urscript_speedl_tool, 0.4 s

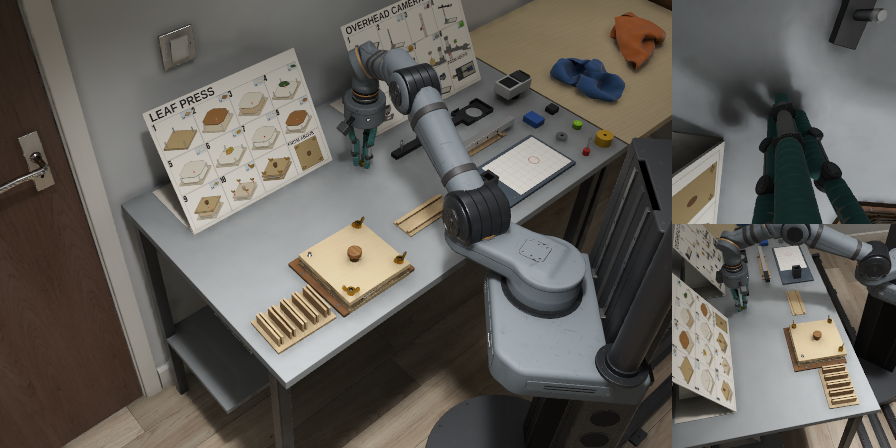R 79 1241 1465, 1 100 1, 99 -1 12, 17. Base. Camera 2057, 1 71 71, 100 -1 0

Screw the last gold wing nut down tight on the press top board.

speedl(in_tool([-0.086, -0.043, -0.109, 0.01, 0.01, -0.57]), a=5)
rq_move(237)
set_base([0.000, 0.000, 0.000])
